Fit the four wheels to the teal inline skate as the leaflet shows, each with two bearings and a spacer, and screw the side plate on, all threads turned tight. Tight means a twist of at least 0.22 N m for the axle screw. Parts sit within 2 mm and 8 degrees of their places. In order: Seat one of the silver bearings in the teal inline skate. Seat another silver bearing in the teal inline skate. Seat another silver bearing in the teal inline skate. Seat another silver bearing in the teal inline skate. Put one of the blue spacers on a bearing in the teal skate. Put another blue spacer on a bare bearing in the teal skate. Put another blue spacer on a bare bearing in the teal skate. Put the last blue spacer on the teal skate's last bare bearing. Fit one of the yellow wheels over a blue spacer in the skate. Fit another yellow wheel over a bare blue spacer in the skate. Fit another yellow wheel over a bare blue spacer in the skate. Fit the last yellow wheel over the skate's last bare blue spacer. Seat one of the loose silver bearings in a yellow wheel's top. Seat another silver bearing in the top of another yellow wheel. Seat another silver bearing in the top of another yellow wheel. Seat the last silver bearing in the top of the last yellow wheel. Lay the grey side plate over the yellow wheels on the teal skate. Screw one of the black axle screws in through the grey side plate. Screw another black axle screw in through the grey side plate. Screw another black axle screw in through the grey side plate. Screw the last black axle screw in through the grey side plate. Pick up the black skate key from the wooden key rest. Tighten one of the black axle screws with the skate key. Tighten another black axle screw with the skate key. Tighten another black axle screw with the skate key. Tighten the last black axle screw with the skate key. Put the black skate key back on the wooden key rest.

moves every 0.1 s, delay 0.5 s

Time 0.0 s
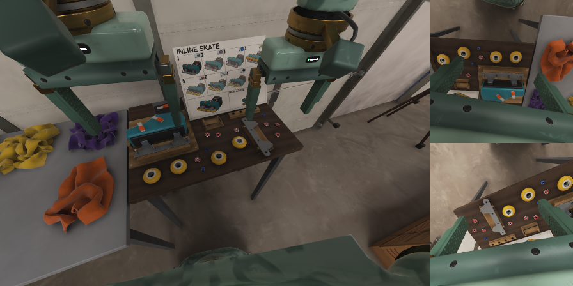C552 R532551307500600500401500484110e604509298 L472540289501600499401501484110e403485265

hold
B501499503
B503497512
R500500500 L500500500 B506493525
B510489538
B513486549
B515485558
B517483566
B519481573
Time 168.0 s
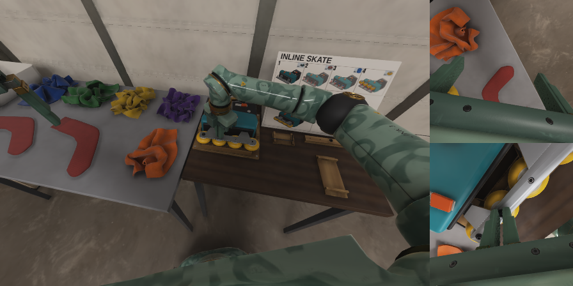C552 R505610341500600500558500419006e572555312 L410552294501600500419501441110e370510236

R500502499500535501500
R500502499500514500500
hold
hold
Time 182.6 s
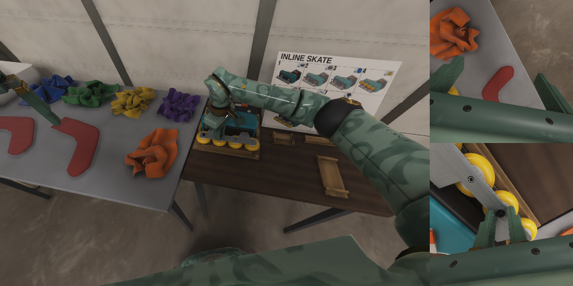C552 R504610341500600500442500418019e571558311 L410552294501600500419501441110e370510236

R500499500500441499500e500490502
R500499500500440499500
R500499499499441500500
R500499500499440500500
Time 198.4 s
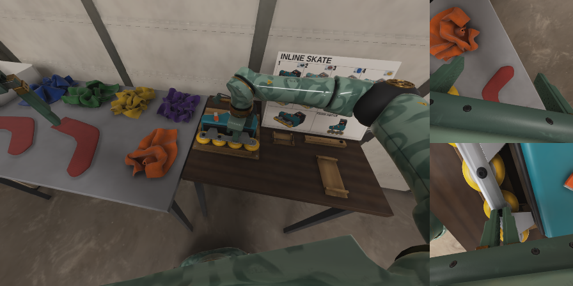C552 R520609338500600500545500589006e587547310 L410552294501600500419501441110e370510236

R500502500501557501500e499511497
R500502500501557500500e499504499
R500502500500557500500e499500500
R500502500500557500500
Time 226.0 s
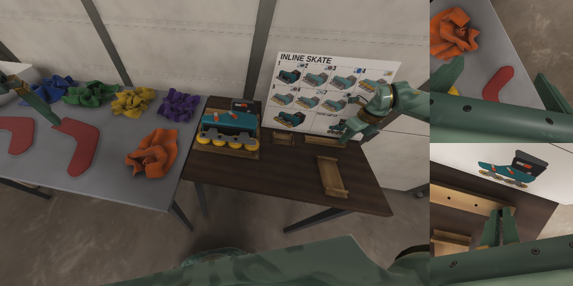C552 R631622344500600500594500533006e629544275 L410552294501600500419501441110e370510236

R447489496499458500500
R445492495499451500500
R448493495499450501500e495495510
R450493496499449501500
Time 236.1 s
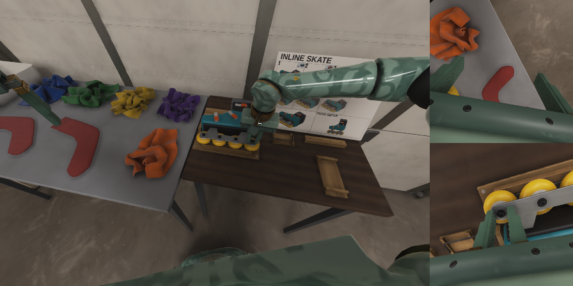C552 R535610335500600500402500521019e599532306 L410552294501600500419501441110e370510236

hold
R500500500500513500500
R500500500500536500500
R500500500500553500500
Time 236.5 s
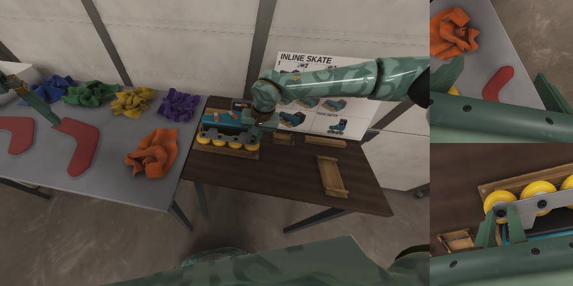C552 R535610335500600500402500519007e599532306 L410552294501600500419501441110e370510236

R500500500501558500500
R500500500501560500500
R500500500501560500500
R500500500501560500500
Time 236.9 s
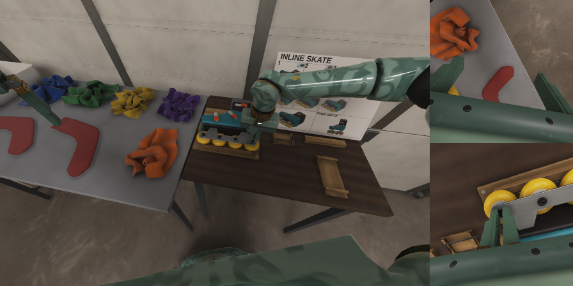C552 R535610335500600500406500533006e599532306 L410552294501600500419501441110e370510236

R500500500501560500500
R500500500501560501500
R500500500501559501500
R500500500501559500500
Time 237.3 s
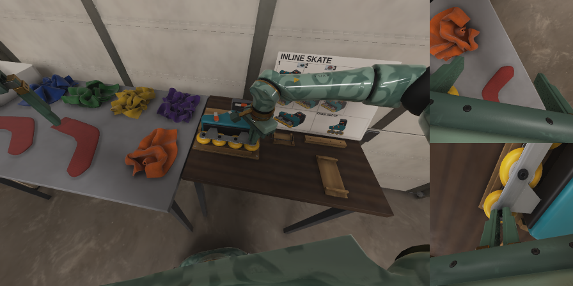C552 R535610335501600500462500593006e599536306 L410552294501600500419501441110e370510236

R501500500501560500500
R501500500501559500500
R501501500501559500500
R500501500500559500500
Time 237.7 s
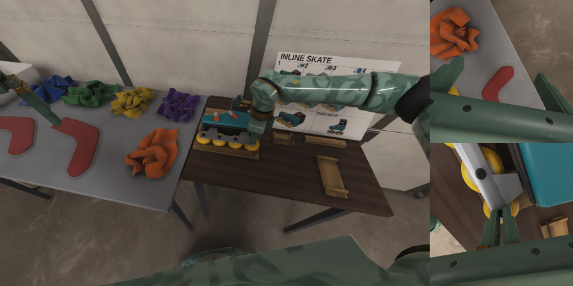C552 R535610335500600500547500588006e600540305 L410552294501600500419501441110e370510236

R500501500500559500500
R500501500501560500500
R500501499501559500500
R500501499501559500500
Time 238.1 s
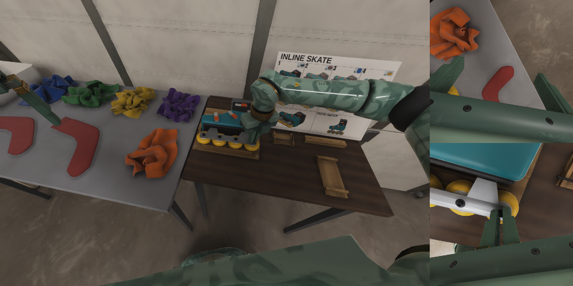C552 R535610335500600500598500520006e601545304 L410552294501600500419501441110e370510236

R500501499501560500500
R500501499500560500500
R500501499500559501500
R500501499501559500500
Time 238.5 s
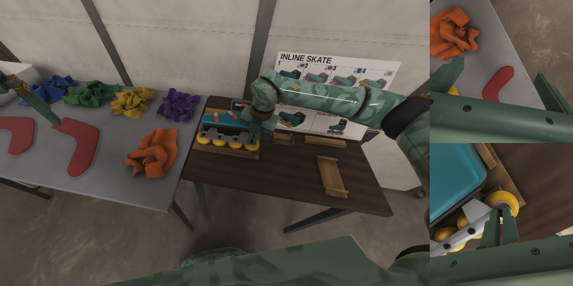C552 R536610336500600500579500438006e601550303 L410552294501600500419501441110e370510236

R499501499501559500500
R499501499500546500500
R499501499500523501500
hold
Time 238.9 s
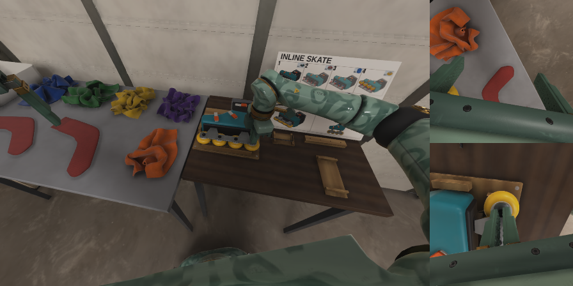C552 R536610335500600500503500400006e600556302 L410552294501600500419501441110e370510236

hold
R500501499500499500513
hold
hold
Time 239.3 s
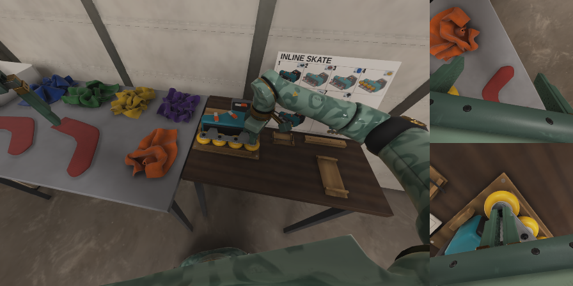C552 R536610335500600500435500424006e599562301 L410552294501600500419501441110e370510236

hold
R500499499500496500500
R500499499500476500500
R500500500499454500500
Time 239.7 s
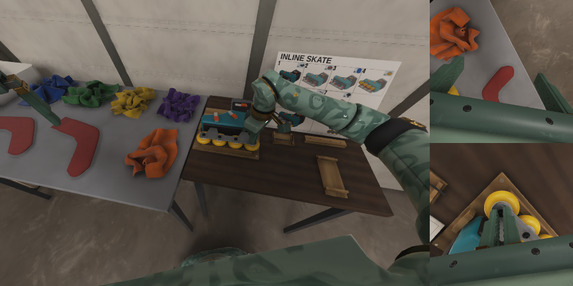C552 R536610335500600500434500425019e599562300 L410552294501600500419501441110e370510236

R500499500499442500500
R500499500499440500500
R500499499500441500500
R500499499500441500500
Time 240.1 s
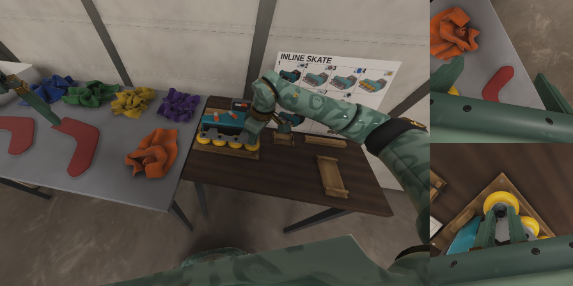C552 R536610335500600500439500421019e599562300 L410552294501600500419501441110e370510236

R500499500499440500500
R500499500499440500500
R500499500499441500500
R501499499500441500500
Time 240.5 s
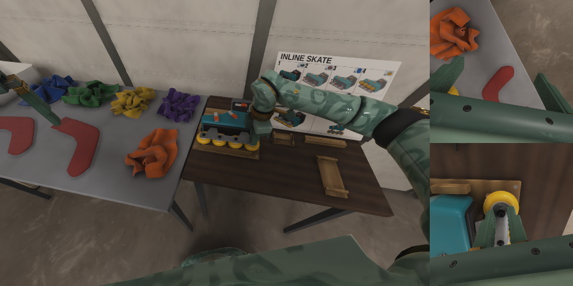C552 R536610335500600499517499401019e600557302 L410552294501600500419501441110e370510236

R500499499500441500500
R500499500499440500500
R500499500499441500500
R500499500500441500500
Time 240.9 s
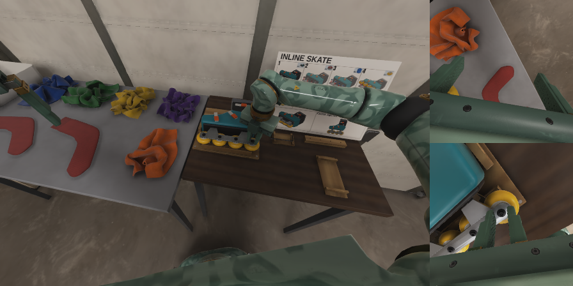C552 R535610335500600499586499450019e601551303 L410552294501600500419501441110e370510236

R500499500500440500500
R500499500499441500500
R500499500499441500500
R500499499499440500500
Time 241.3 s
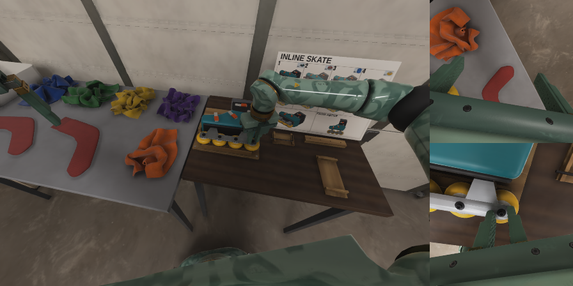C552 R535610335501600500594499534019e601545304 L410552294501600500419501441110e370510236

R500499499499440500500
R500499500499440500500
R500499500500441500500
R500500500500441500500
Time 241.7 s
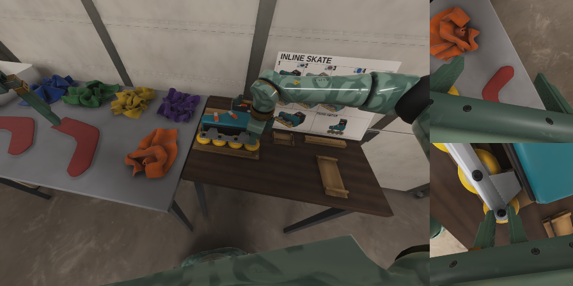C552 R535610335501600500535500594019e600540305 L410552294501600500419501441110e370510236

R500500499499441500500
R500499500499445500500
R500499500500465500500
R500499500500487500500
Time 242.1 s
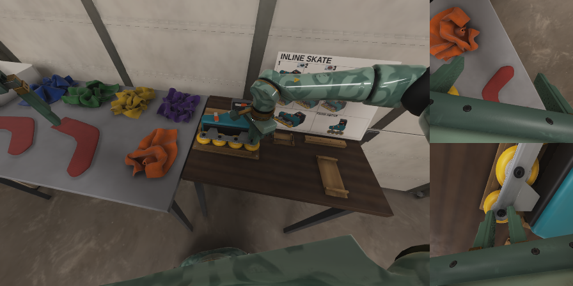C552 R536610335500600500450500587019e600536306 L410552294501600500419501441110e370510236

hold
hold
R500500499500500500481
hold
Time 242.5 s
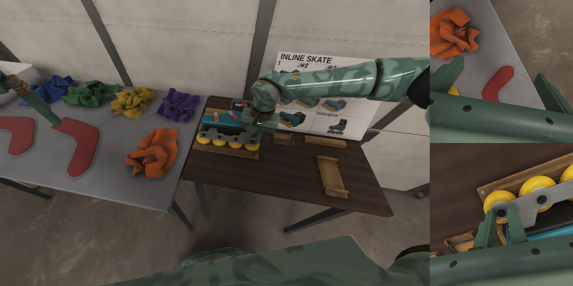C552 R536610335500600500403500524019e599532306 L410552294501600500419501441110e370510236

hold
hold
R500500499500504500500
R500500499500525500500
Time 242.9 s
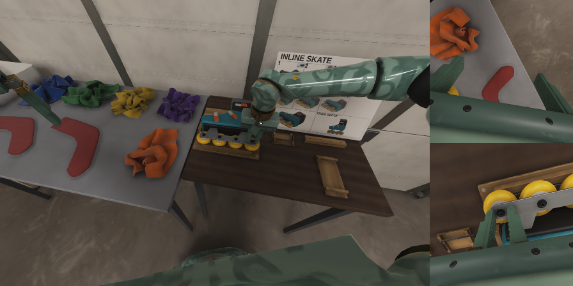C552 R535610335500600500402500519018e599531306 L410552294501600500419501441110e370510236

R500500499500546500500
R500500499500557500500
R500500499501560500500
R500500499501559500500
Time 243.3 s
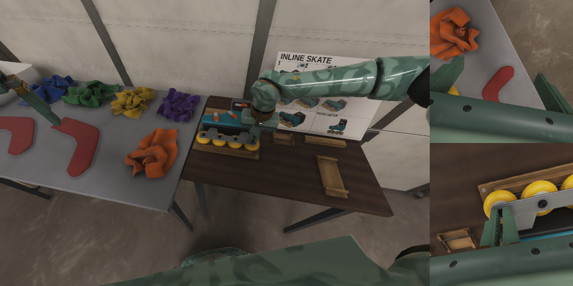C552 R535610335500600500402500519006e599531306 L410552294501600500419501441110e370510236

R500500500501559501500
R500500500500560501500
R500500500500560500500
R500500500501560500500
